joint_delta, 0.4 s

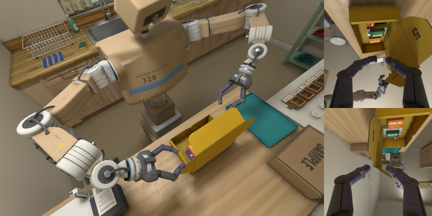R joints 105 52 -97 86 -39 42 -20, 499 -186 1111, 19 83 -52, -98 21 -2, 34, tips 0 -25 146, 0 25 146. L joints 108 56 -99 113 -42 21 -18, 420 144 1068, 18 -72 -67, 98 9 17, 34, tips 0 25 146, 0 -25 146. Torso joints 498. Base. Camera 629 -269 1609, -55 25 -80, 55 83 -12

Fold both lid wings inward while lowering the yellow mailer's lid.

R519482470471503525398501t500500500i500500500 L480454505250520675383501t500501500i500500500 B500500500
